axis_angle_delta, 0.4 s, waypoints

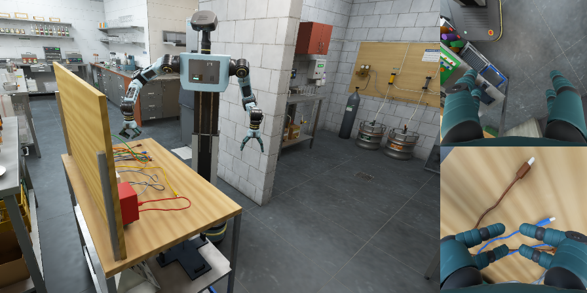R 249 -454 942, -1 -1 -100, -12 99 -1, 17, tips 19 -18 108, 19 15 107, -19 15 107, -19 -15 107. L 271 339 953, 0 0 -100, 0 100 0, 112, tips 19 66 131, 19 -66 131, -19 -66 131, -19 66 131. Base. Camera 1671 204 1540, -92 -4 -39, -7 100 5

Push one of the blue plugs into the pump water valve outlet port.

right position: 2.8 3.6 1.6; rotation: 0.01 0.00 1.00 36.2; gripper: 3.7; thumb: 0.0 -0.8 0.3; index: 0.0 1.2 0.4; middle: 0.0 1.1 0.4; ring: 0.0 -1.2 0.4
left position: 0.0 0.0 0.0; thumb: 0.0 0.0 0.0; ring: 0.0 0.0 0.0
base: 0.0 0.0 0.0
